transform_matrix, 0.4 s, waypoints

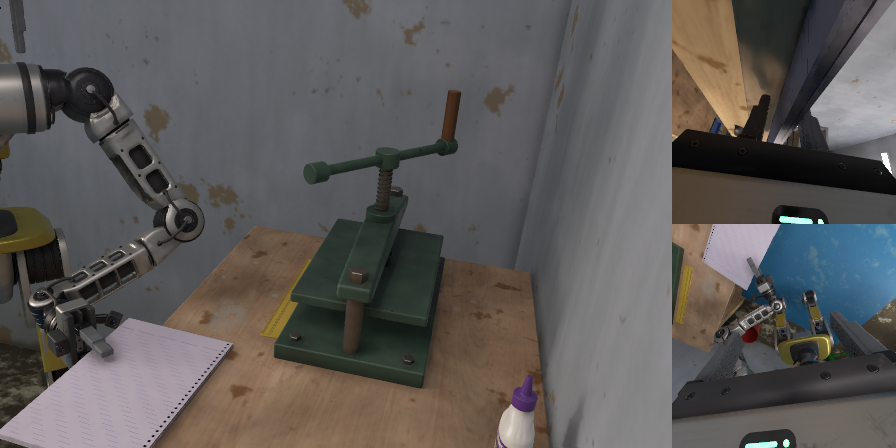R 340 30 481, 0 0 -100, 0 -100 0, 110. L 434 147 5, 97 24 0, 0 0 100, 35. Camera 1293 -4 624, -77 50 -40, 52 85 8
right matrix: 1.000 0.000 0.001 0.340 0.000 -1.000 0.002 0.030 0.001 -0.002 -1.000 0.481; gripper: 0.110
left matrix: -0.237 -0.002 0.972 0.434 0.972 0.001 0.237 0.147 -0.001 1.000 0.002 0.005; gripper: 0.035

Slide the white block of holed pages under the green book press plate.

left matrix: -0.237 -0.002 0.971 0.434 0.971 0.000 0.237 0.147 -0.001 1.000 0.002 0.004; gripper: 0.000
